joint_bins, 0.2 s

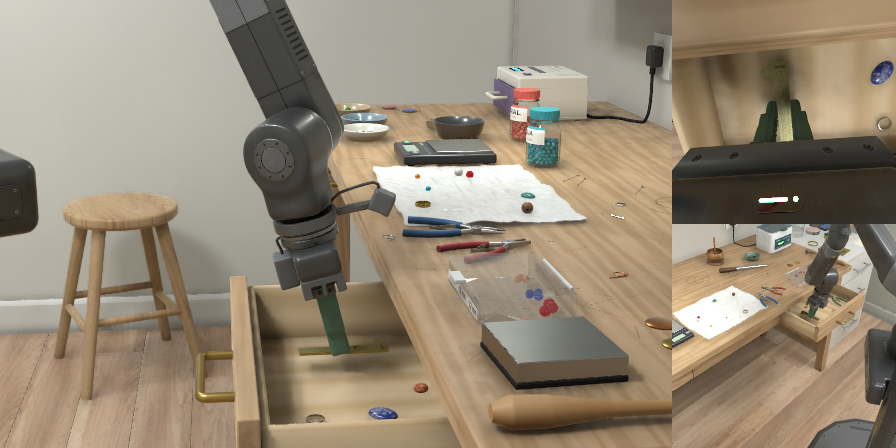R joints -47 68 87 16 12 -28, 458 351 704, 12 21 -97, 86 -50 0, 16. Torso joints 488. Camera 1392 -339 1154, -78 57 -26, 59 81 0

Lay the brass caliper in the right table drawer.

128 134 124 131 126 125 22 128
